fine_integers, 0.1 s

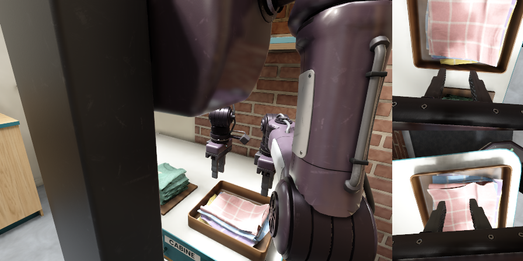R 348 -87 159, 0 -1 -100, -100 -1 0, 39. L 346 86 159, 0 0 -100, -100 -1 0, 39. Base. Camera -225 -207 530, 78 54 -32, 57 -82 1
34848,-8747,15858,22331,-22063,144,3913,34606,8613,15902,22370,-22039,39,3867,0,0,0

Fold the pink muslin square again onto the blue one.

32299,-8369,13909,22290,-22053,40,3409,32145,8106,13954,22376,-22046,62,3359,-8,6,-3
